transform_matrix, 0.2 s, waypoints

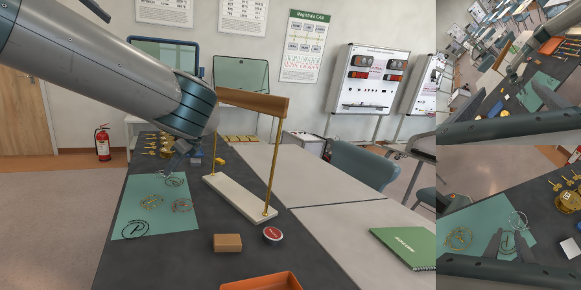R 682 -159 49, -8 52 -85, 99 14 -1, 34. L 522 -7 528, 45 -67 -59, -88 -21 -43, 128. Camera 124 -671 424, 83 46 -33, 50 -86 7
right matrix: -0.115 0.990 -0.077 0.682 0.845 0.138 0.516 -0.159 0.522 -0.006 -0.853 0.049; gripper: 0.034
left matrix: -0.170 -0.876 0.451 0.522 -0.711 -0.208 -0.672 -0.007 0.682 -0.435 -0.588 0.528; gripper: 0.128

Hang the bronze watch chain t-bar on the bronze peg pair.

right matrix: -0.118 0.990 -0.076 0.682 0.846 0.140 0.515 -0.159 0.520 -0.004 -0.854 0.038
left matrix: -0.171 -0.876 0.451 0.522 -0.710 -0.208 -0.673 -0.007 0.683 -0.435 -0.587 0.528
